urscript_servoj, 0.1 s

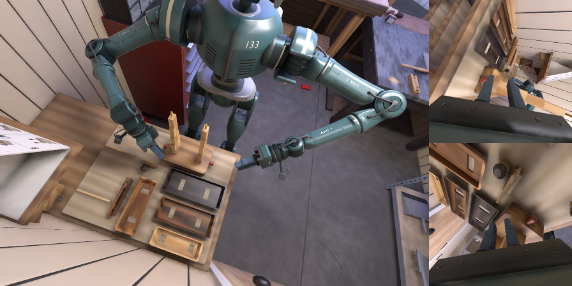R joints 48 54 -57 110 -96 63 90, 446 -143 104, 15 56 -82, -66 -55 -50, 19. L joints 100 76 -132 127 -34 2 8, 405 163 145, 48 -75 -46, 17 -44 88, 29. Torso joints 467. Base. Camera 682 63 828, -44 -2 -90, -30 95 12
servoj([0.8291, 0.9448, -0.9994, 1.9228, -1.6790, 1.1033, 1.5631]) # right
rq_move(212) # right
servoj([1.7373, 1.3249, -2.3052, 2.2249, -0.5878, 0.0347, 0.1413]) # left
rq_move(187) # left
set_torso([0.467])
set_base([0.000, 0.000, 0.0000])

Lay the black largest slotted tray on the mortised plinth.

servoj([0.8812, 0.8698, -1.0173, 1.8486, -1.7013, 1.1394, 1.4094]) # right
servoj([1.7406, 1.3872, -2.2204, 2.1775, -0.6222, 0.2038, 0.0476]) # left
set_base([0.000, 0.000, 0.0002])
